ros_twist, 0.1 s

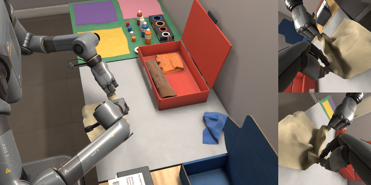R 444 -147 86, 38 1 -92, 11 99 6, 0, tips 15 39 123, 24 54 125, 6 45 63, -14 43 56. L 433 14 84, 36 3 -93, -21 98 -5, 0, tips 17 -39 122, 24 -54 123, 6 -45 63, -14 -43 56. Base. Camera 300 -844 971, 20 67 -72, 96 -28 1

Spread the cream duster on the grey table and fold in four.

right_twist: {linear: {x: -0.100, y: -0.011, z: -0.031}, angular: {x: 0.00, y: -0.38, z: 0.04}}
right_gripper: {position: 0.000}
right_thumb: {thumb_x: 0.000, thumb_y: 0.000, thumb_z: 0.000}
right_index: {index_x: 0.000, index_y: 0.000, index_z: 0.000}
right_middle: {middle_x: 0.000, middle_y: 0.000, middle_z: 0.000}
right_ring: {ring_x: 0.000, ring_y: 0.000, ring_z: 0.000}
left_twist: {linear: {x: -0.113, y: -0.003, z: -0.017}, angular: {x: 0.03, y: -0.37, z: 0.04}}
left_gripper: {position: 0.000}
left_thumb: {thumb_x: 0.000, thumb_y: 0.000, thumb_z: 0.000}
left_index: {index_x: 0.000, index_y: 0.000, index_z: 0.000}
left_middle: {middle_x: 0.000, middle_y: 0.000, middle_z: 0.000}
left_ring: {ring_x: 0.000, ring_y: 0.000, ring_z: 0.000}
cmd_vel: {linear: {x: 0.000, y: 0.000}, angular: {z: 0.00}}
